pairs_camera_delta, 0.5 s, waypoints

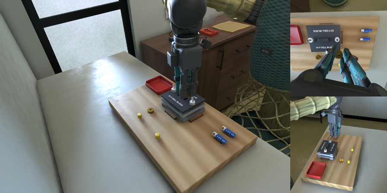R 125 -22 573, 12 80 59, 24 56 -80, 20. Camera 504, -11 -80 -60

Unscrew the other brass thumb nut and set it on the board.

position x=-39 y=+30 z=-15 rotation rx=+7.1 ry=+49.0 rz=+36.8 grip=-20
